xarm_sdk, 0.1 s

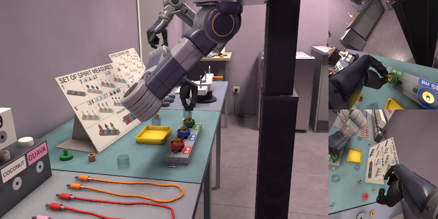R 392 -271 313, 0 0 -100, 50 86 0, 17, tips 17 24 106, 17 70 107, 6 44 74, -10 40 66, -21 39 60. L 208 -26 110, 0 0 -100, 62 78 0, 4, tips 14 -37 124, 23 -54 125, 6 -57 125, -10 -43 56, -22 -42 51. Base. Camera -16 1117 447, 26 -92 -28, -96 -26 -4
right.set_servo_cartesian([392.4, -270.8, 312.8, 179.9, -0.2, 149.8])
right.set_gripper_position(154)
right.move_thumb(17.0, 24.2, 106.4)
right.move_index(17.3, 69.5, 107.5)
right.move_middle(6.3, 43.6, 74.2)
right.move_ring(-9.7, 40.1, 65.8)
right.move_little(-21.5, 39.3, 59.9)
left.set_servo_cartesian([208.1, -25.6, 109.6, -179.8, -0.2, 141.3])
left.set_gripper_position(32)
left.move_thumb(14.3, -36.8, 123.8)
left.move_index(23.1, -53.7, 125.2)
left.move_middle(5.7, -57.2, 124.9)
left.move_ring(-10.5, -42.8, 55.6)
left.move_little(-22.2, -42.2, 50.9)
base.move(0.0, 0.0, 0.0)

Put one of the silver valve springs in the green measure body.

right.set_servo_cartesian([392.4, -270.5, 312.8, 180.0, -0.2, 149.8])
right.set_gripper_position(158)
right.move_thumb(17.0, 24.1, 106.5)
right.move_index(17.8, 70.0, 107.5)
right.move_middle(6.3, 43.6, 74.3)
right.move_ring(-9.7, 39.6, 65.0)
right.move_little(-21.3, 39.3, 59.5)
left.set_servo_cartesian([207.8, -25.8, 104.4, -179.8, -0.2, 141.3])
left.set_gripper_position(0)
left.move_thumb(14.4, -46.1, 120.8)
left.move_index(22.7, -49.3, 123.3)
left.move_middle(5.5, -52.0, 122.6)
left.move_ring(-10.6, -43.0, 55.2)
left.move_little(-21.8, -42.2, 51.1)
base.move(-0.2, 0.1, 0.0)
